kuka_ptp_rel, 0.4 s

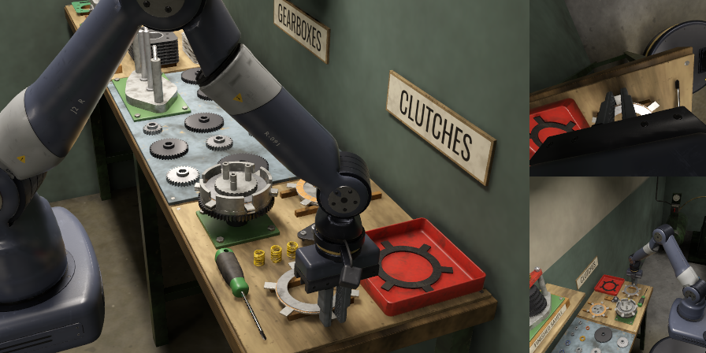R joints 26 48 87 0 45 65, 476 -207 24, -1 0 -100, -100 2 1, 14. Torso joints 478. Base. Camera 83 -880 715, 33 79 -51, 92 -39 0

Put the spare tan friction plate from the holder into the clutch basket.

PTP_REL {A1 -0.02, A2 -1.64, A3 -0.19, A4 0.00, A5 1.84, A6 0.02}
GRIP(0.0)
